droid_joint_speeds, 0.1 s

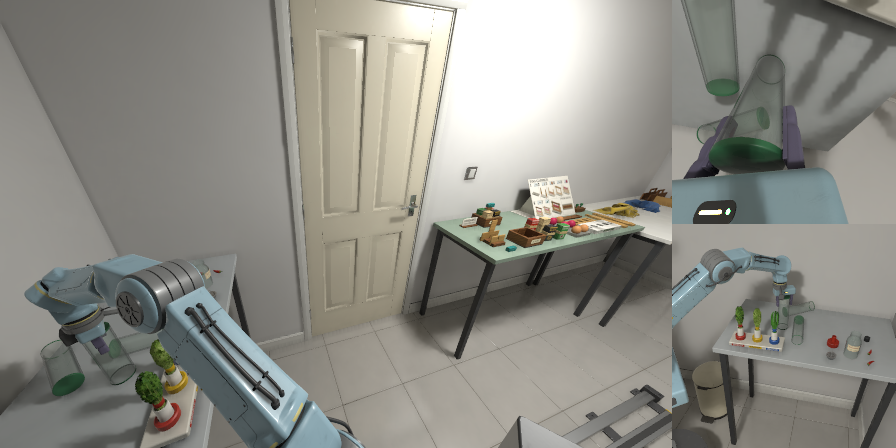R joints -1 49 18 62 -38 83 -86, 698 109 1005, 1 0 -100, -98 18 -1, 56. Torso joints 521. Base. Camera -10 107 1541, 49 -76 -43, -84 -54 0

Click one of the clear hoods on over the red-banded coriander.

[-0.04, -0.17, -0.04, -0.16, -0.06, 0.38, -0.11, 0.38, -0.001, 0.000, 0.000, 0.00]
